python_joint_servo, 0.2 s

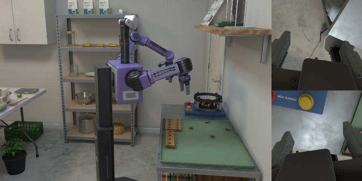R joints 113 24 75 99 73 94 -133, 496 -34 186, 16 0 -99, -4 -100 0, 94. L joints 153 26 7 98 -12 -70 23, 514 324 195, 0 0 -100, -13 -99 0, 94. Torso joints 758. Base. Camera -393 -1825 705, 26 93 -25, 96 -27 0
right.servo_j([1.966, 0.416, 1.301, 1.727, 1.268, 1.646, -2.329])
right.gripper.move(0.094)
left.servo_j([2.665, 0.453, 0.128, 1.709, -0.209, -1.213, 0.408])
left.gripper.move(0.094)
torso.move(0.758)
base.move(0.000, 0.000, 0.000)

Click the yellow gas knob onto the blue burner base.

right.servo_j([1.995, 0.439, 1.319, 1.750, 1.295, 1.687, -2.355])
left.servo_j([2.665, 0.453, 0.128, 1.710, -0.209, -1.212, 0.408])
